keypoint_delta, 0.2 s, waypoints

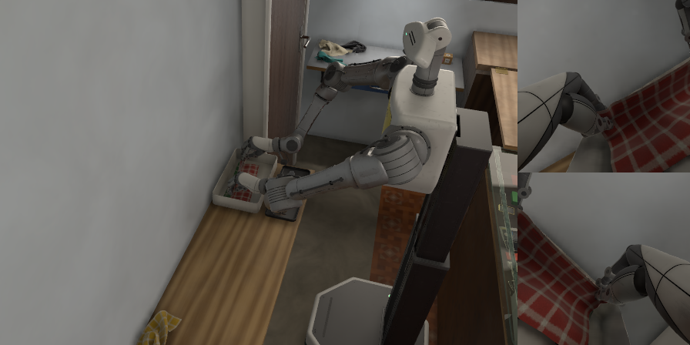R -50 1299 1588, -60 78 18, -79 -62 2, 0, tips 18 46 135, 28 53 135, 6 52 136, -12 52 132. L -92 1305 1389, -58 78 24, 75 63 -22, 0, tips 17 -43 135, 21 -55 136, 7 -52 135, -11 -51 131. Base. Camera 1371, 1 66 75, 100 -1 0

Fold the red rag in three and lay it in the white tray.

R508508498497499500497498501t503528488i492485493m500491495r500500500 L508507497500501502494495504t503471487i500518492m499508496r500499500 B500500500
